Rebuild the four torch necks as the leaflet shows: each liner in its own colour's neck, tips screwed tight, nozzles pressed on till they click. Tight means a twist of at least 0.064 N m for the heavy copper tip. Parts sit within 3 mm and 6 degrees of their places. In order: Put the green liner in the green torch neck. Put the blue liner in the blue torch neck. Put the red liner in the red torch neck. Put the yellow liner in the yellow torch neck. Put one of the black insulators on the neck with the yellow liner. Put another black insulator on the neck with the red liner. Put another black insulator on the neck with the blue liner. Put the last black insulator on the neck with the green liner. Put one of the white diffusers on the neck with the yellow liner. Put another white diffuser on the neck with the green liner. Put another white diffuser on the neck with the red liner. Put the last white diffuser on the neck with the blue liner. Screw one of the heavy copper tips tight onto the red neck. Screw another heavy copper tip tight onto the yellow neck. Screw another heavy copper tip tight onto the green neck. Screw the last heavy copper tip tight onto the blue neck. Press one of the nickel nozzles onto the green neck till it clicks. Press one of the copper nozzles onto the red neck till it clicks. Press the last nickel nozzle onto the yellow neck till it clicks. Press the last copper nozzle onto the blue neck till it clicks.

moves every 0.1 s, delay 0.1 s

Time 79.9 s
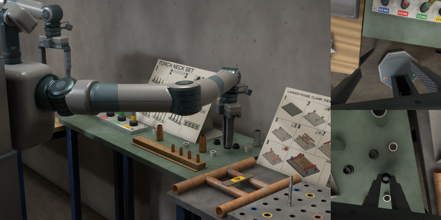C517 R553682735500600500528500404021e511614661 L380633813500600500583500444128e304560851

R450477542e506484525
R450479542500498501500e506482529
R450480543e505478531
R449481543
R449481543
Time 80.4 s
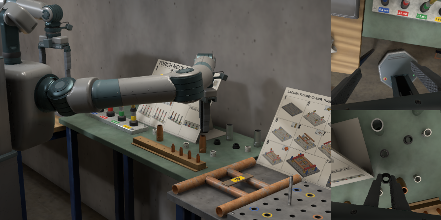C517 R532673754500600500530499405021e513606671 L380633813500600500583500444128e304559851

R449481543501499500500
R449482543
R449482543501498501500e499476546
R449483544e497475548
R449482544e494474551
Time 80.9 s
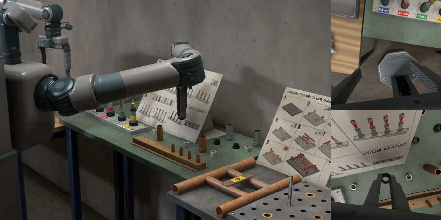C517 R510665773501600500531500405021e514597688 L380633813500600500583500444128e304559851

R449483543500499500500e492477552
R449483543e489477554
R449484543500499500500e487479554
R449484543501499501500e484480554
R449485543501498501500e481482554
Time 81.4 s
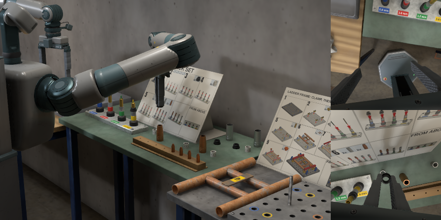C517 R488658793501600499533499406021e510585711 L380633813500600500583500444128e304559851

R449485543e478483554
R449485543e475484555
R449486544501499500500e472486555
R449487544e470488554
R448489544501499500500e467490554
